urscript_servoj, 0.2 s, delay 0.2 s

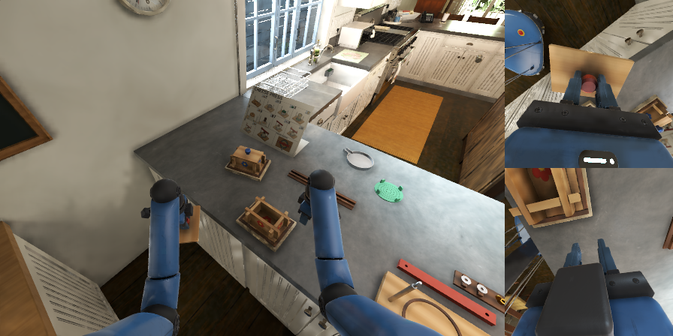R joints -1 20 97 1 -114 -49, 550 -206 124, 6 1 -100, 77 -64 4, 34. L joints 4 13 111 0 -114 -88, 518 246 145, 16 2 -99, 98 10 17, 29. Torso joints 816. Base. Head 0 45. Camera 112 -1 829, 71 0 -71, 0 -100 0
servoj([-0.0164, 0.3440, 1.6997, 0.0098, -1.9872, -0.8583]) # right
rq_move(164) # right
servoj([0.0682, 0.2259, 1.9356, -0.0065, -1.9952, -1.5441]) # left
rq_move(177) # left
set_torso([0.816])
set_base([0.000, 0.000, 0.0000])
set_head([0.0012, 0.7848])

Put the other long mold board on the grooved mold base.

servoj([0.1520, 0.1467, 1.9677, 0.0030, -1.9835, -1.0275]) # right
servoj([-0.1161, 0.3873, 1.7044, -0.0013, -2.0002, -1.1005]) # left
rq_move(255) # left
set_base([0.000, 0.000, -0.0001])
